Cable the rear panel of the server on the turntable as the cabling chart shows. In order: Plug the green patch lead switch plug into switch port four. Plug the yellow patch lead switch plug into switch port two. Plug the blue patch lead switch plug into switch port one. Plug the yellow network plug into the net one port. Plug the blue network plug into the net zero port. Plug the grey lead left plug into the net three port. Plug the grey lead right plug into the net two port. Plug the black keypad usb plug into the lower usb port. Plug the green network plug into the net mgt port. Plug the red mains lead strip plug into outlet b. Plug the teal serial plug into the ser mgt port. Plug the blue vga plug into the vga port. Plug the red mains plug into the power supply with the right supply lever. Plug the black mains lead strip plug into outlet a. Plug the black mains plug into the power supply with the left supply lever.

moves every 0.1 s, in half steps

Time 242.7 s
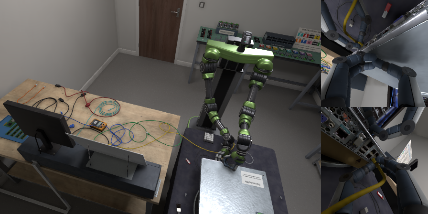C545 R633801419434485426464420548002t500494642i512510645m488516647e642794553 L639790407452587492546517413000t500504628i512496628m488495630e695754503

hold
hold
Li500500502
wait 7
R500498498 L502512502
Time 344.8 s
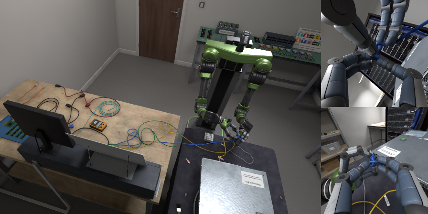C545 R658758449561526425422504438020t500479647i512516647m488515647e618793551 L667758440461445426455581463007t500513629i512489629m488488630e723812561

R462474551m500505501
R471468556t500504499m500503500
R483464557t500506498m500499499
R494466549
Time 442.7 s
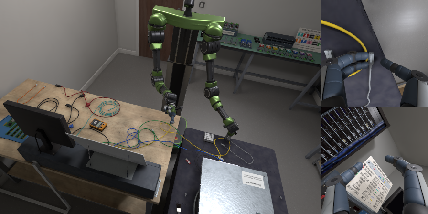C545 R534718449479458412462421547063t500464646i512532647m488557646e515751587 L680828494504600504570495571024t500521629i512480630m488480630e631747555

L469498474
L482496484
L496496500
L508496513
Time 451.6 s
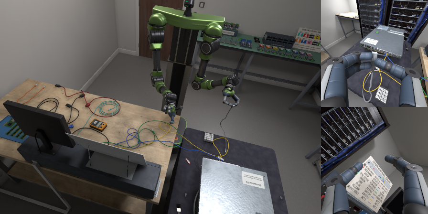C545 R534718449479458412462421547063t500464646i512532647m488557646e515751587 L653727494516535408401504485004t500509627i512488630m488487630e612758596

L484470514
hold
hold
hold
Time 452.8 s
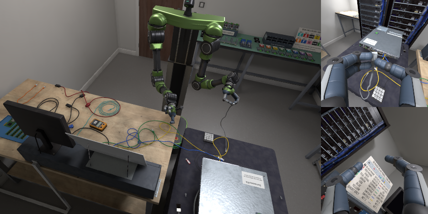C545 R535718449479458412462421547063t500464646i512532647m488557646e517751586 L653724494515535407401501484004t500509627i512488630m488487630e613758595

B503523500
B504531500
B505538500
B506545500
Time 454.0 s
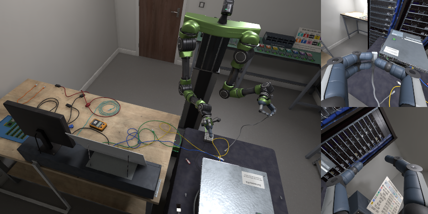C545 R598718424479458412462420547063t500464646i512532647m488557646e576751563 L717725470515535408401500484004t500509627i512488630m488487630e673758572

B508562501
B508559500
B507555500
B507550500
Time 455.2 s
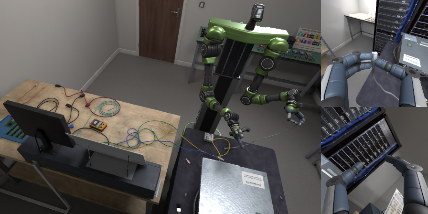C545 R639718409479458412462421547063t500464646i512532647m488557647e620751546 L757725454515535408401500484004t500509627i512488630m488487630e716758556

hold
hold
hold
hold
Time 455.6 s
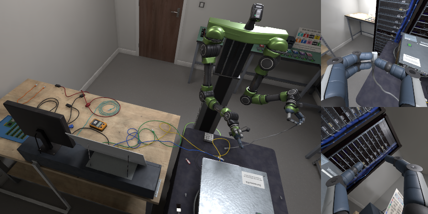C545 R639718409479458412462420547063t500464646i512532647m488557646e620751546 L757725454515535408401500484004t500509627i512488630m488487630e716758555

hold
hold
L518494498
L539494493
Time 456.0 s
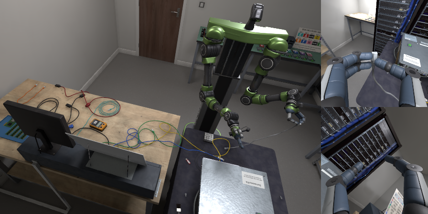C545 R639718409479458412462421547063t500464646i512532647m488557646e620751546 L758725454515535408401500484004t500509627i512488630m488487630e717758555

L561492486
L567494486
L571492485
L569492485
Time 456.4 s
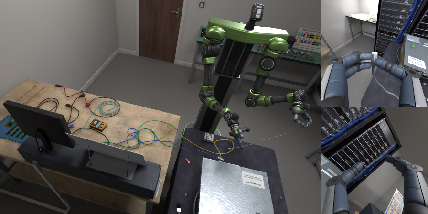C545 R639719408479458412462420547063t500464646i512532647m488557646e620751546 L769724451515535407401500484004t500509627i512488630m488487630e724758549

R497498504 L569490485
L569490485
L569490485
L565492486
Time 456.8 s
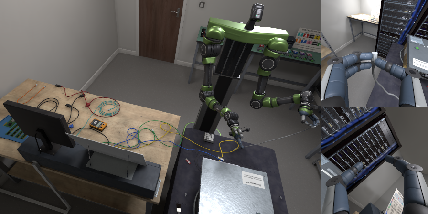C545 R639718409479458412462421547063t500464646i512532647m488557646e620751546 L780723448515535407401500484004t500509627i512488630m488487630e733756544

L547494490
L528496497
hold
hold
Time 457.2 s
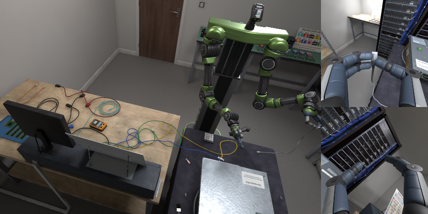C545 R639719409479458412462420547063t500464646i512532647m488557646e620751546 L785723447515535408401500484004t500509627i512488630m488487630e737755541

hold
hold
hold
hold
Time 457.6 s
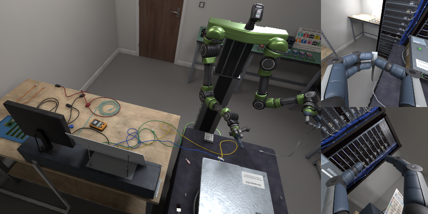C545 R639719409479458412462421547063t500464646i512532647m488557647e620751546 L785723447515535408401500484004t500509627i512488630m488487630e737755541

hold
hold
hold
hold
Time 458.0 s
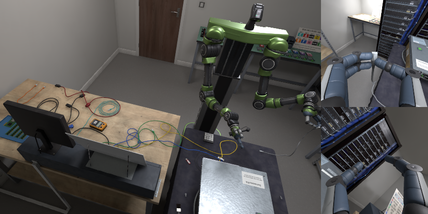C545 R639719409479458412462421547063t500464646i512532647m488557646e620751546 L785723447515535408401500484004t500509627i512488630m488487630e737755541

hold
hold
hold
hold
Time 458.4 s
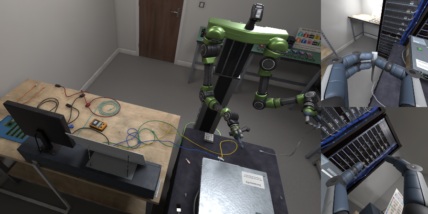C545 R639719409479458412462421547063t500464646i512532647m488557647e620751546 L785723447515535408401500484004t500509627i512488630m488487630e737755541

hold
hold
hold
hold
R505506507504502516500t500508500i500495500m500491500 L475506497498506500500
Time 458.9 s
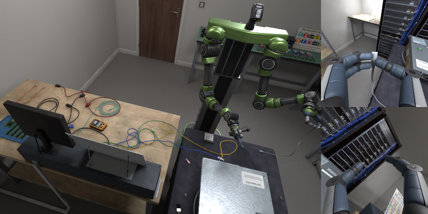C545 R639719409479458412462421547063t500464646i512532647m488557646e620751546 L785723447515535408401500484004t500509627i512488630m488487630e737755541

R512514515510502531500t500512500m500488500 L448516488496510500500
R524528527517502552500t500511500i500495500m500488500 L412532477494518503500
R531540538523502570500t500505500i500495500m500488500 L383544468493524505500
R535552554526500577500t500503500i500495500m500488500 L360554461493528507500
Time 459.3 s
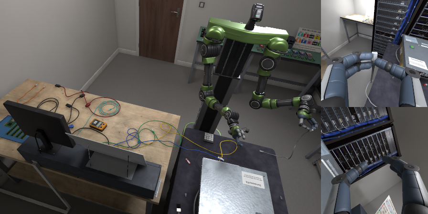C545 R643723412490461408487409540040t500476646i512525647m488542646e620752549 L772728443506532406400499493004t500509627i512488630m488487630e732757543

R537556568526498581500m500488500 L346558457495530509500
R536562582526496577500t500501500m500488500 L339560455497530510500
R537562588525494573500m500488500 L337560456501530510500
R536564592525492569500t500501500i500499500m500496500 L336562458503530508500
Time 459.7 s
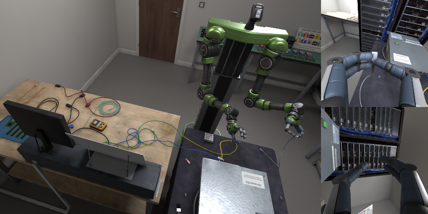C545 R649733424506474404526407527031t500477646i512522647m488528647e619755559 L747737435489531406401493509004t500509627i512488630m488487630e723758548

R534564595524490566500t500508497i500494498m500497499 L334564460505532505500
R532564593524488562500t500499500i500500499m500497500 L333564466508534503500
R533562591523486560500t500498500i500501500m500496500 L333564472510538501500
R533562587523486558500t500496501m500496500 L332562478512540499500
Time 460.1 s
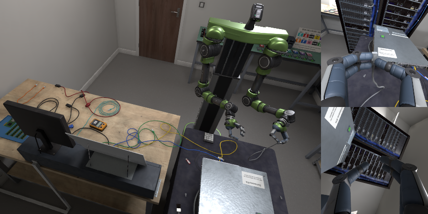C545 R655744439519491402555418518028t500478645i512521646m488524646e616757569 L720748429472535410404491526004t500509627i512488630m488487630e720758550

R532562583525486557500m500497500 L331560485512542497500
R534564576527486557500 L330558493511546495500
R535564570527486557500 L329558501513550490500
R536566564527486559500 L328554511513554488500
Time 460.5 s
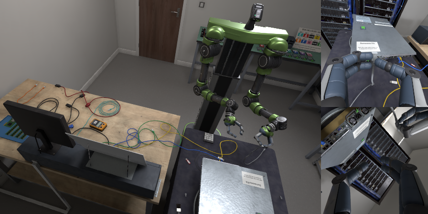C545 R661755450526512404577437513028t500477645i512521646m488522646e614758575 L693758428453541422413492548004t500509627i512488630m488487630e719758546

R537568556529488559500 L333550519512558486500
R537568526527490553500 L356542522508552487500
R538562495521494542500 L386530522507544489500
R532550468513496527500 L430518517505528493500
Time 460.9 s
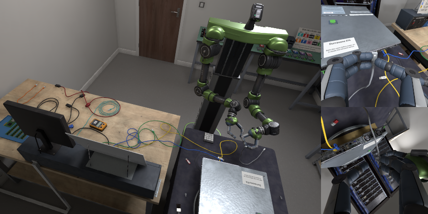C545 R667766454524532409591459510027t500477645i512521646m488522646e616758574 L671764431437548439428494569004t500509627i512488630m488487630e718757538

R525534457 L463508511
R514520466
L494498503500504500500
hold
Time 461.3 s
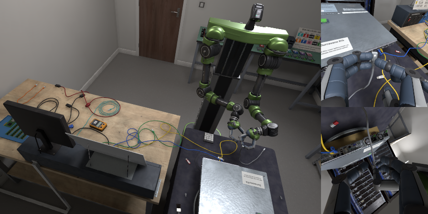C545 R669770449524535409592462509027t500477645i512521646m488522646e620757569 L668765432435550442431494572004t500509627i512488630m488487630e717757536

L498498502
hold
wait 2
R501506488489500509500
R503514473478500517500
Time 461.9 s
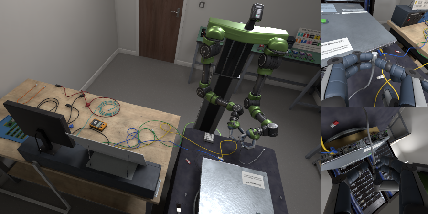C545 R669770448523534409592463510027t500477645i512521646m488522646e620757568 L668765432435549442432494573004t500509627i512488630m488487630e717756536

R506522463471500524500
R507522459469500524500
R508516465476498519500
R507510473
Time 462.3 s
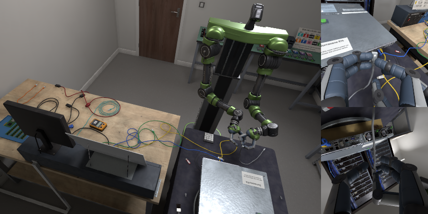C545 R670773442520523405596476514027t500477645i512521646m488522646e622756565 L668765432435549442431494573004t500509627i512488630m488487630e717756536

R505506479
R504504481 L499498504
R502504486
R501502488
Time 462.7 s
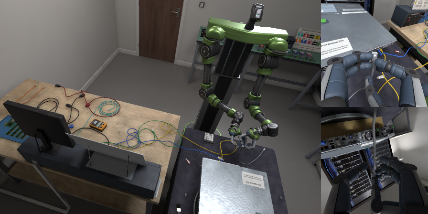C545 R671774438520521404596479516027t500477645i512521646m488522646e624756563 L668765432435549442431494573004t500509627i512488630m488487630e717756536

hold
hold
Li500509496
hold
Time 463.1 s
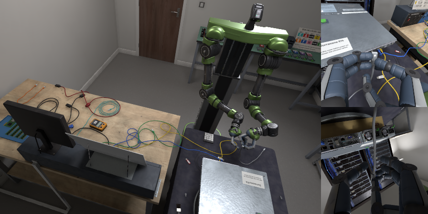C545 R671774437520521404596479516027t500477645i512521646m488522646e625755562 L668765432435549442431494573004t500509627i512488630m488487630e717756536

hold
hold
Rt500504500i500496500m500496500
hold
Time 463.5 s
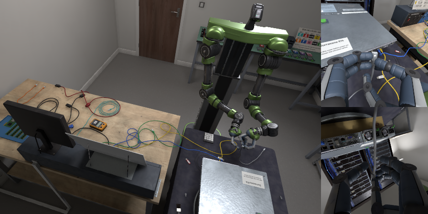C545 R671774437520521404596479516024t500479645i512520646m488520646e625755562 L668765432435549442431494573004t500509628i512488631m488487630e717756536

Rt500504500i500496500m500496500
Rt500504500i500496500m500496500
Rt500504500i500496500m500496500
Rt500504500i500496500m500496500
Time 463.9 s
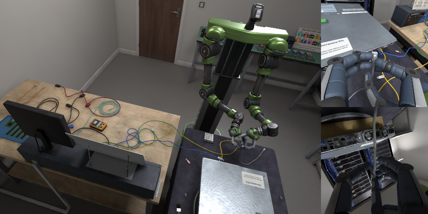C545 R671774437520521404596479516014t500484645i512515646m488516646e625755562 L668765432435549442431494573004t500509628i512488631m488487630e717756536

Rt500504500i500496500m500496500
Rt500504500i500496500m500496500
Rt500504500i500496500m500496500
Rt500504500i500496500m500496500
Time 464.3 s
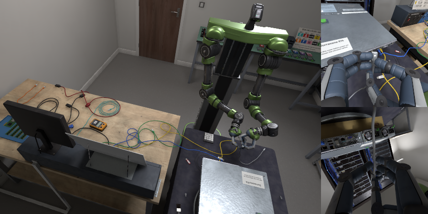C545 R671774437520521404596479516005t500489645i512511646m488511646e625755562 L668765432435549442431494573004t500509628i512488631m488487630e717756536

Rt500504500i500495500m500496500
Rt500504500i500495500m500495500
Rt500505500i500494500m500495500
Rt500504500i500493500m500495500
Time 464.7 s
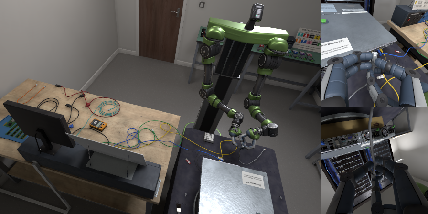C545 R671774437520521404596479516002t500490647i512509648m488509647e625755562 L668765432435549442431494573004t500509628i512488630m488487631e717756536

Rt500501499i500492499m500494499
Ri500492498m500493499
Rt500508497i500493497m500495498
Rt500517493i500488494m500490495
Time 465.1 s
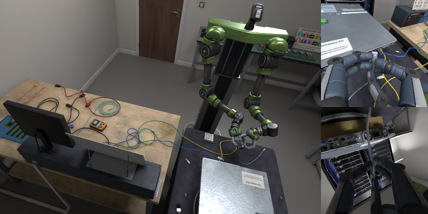C545 R671774437520521404596479516001t500488647i512506648m488507648e625755562 L668765432435549442432494573004t500509628i512488631m488487631e717756536

Rt500524489i500483491m500484492
Rt500526486i500481489m500482490
Ri500481490
Rt500524487m500482491
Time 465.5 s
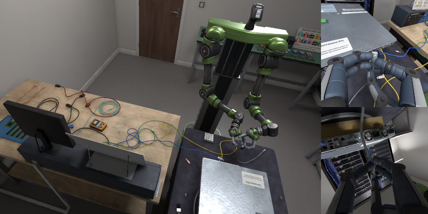C545 R671774437520521404596479516000t500491646i512505647m488507647e625755562 L668765432435549442432494573004t500509628i512488631m488488631e717756536

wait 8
R500500502
R500502504
hold
hold
R498502502
hold
hold
hold
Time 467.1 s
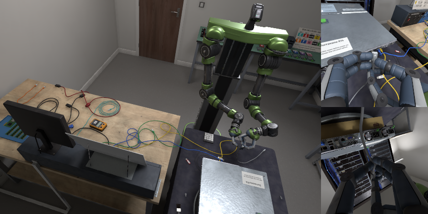C545 R671775437520521404596479516000t500491646i512504647m488507647e625755562 L668765432435549442431494573004t500509628i512488631m488488631e717756536

Lt500494497i500505498m500505498
Lt500501500i500501500m500501500
Lt500502500i500498500m500498500
Lt500503500i500497500m500497500
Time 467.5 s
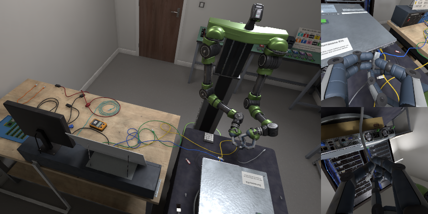C545 R671775437520521404596479516000t500491646i512504647m488506647e625755562 L668765432435549442432494573005t500510628i512488631m488487631e717756536

Lt500510501i500492500m500492500
Lm500494500
Lt500507501
hold
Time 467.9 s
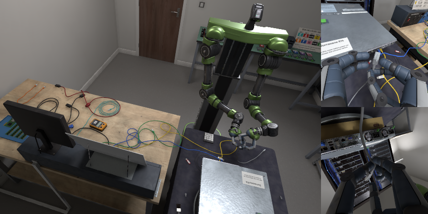C545 R671775437520521404596479516000t500492646i512504647m488506647e625755562 L668765432435549442431494573021t500519629i512481631m488481631e717756536

Lt500502501
hold
L500496504
L507492509
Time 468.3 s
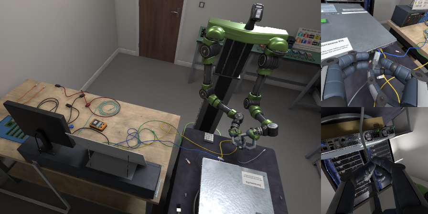C545 R671775437520521404596479516000t500492646i512504647m488506647e625755562 L668765432435549442431494573023t500520630i512481631m488480631e717756536

L514486516
L523480525
L537470536
L552458548
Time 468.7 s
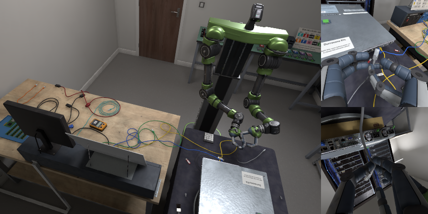C545 R671775437520521404596479516000t500492646i512504647m488506647e625755562 L672762436435549442431494573023t500521630i512481631m488480631e718757538

L564448559
L571444566
L562450559
L539468539
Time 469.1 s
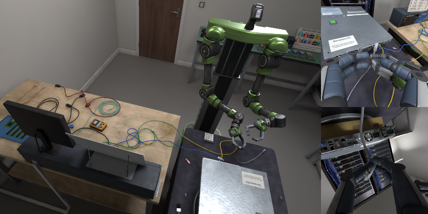C545 R671775437520521404596479516000t500492646i512504647m488506647e625755562 L683754445435549442431494572023t500521630i512481631m488480631e719758544

hold
hold
L500498504
hold
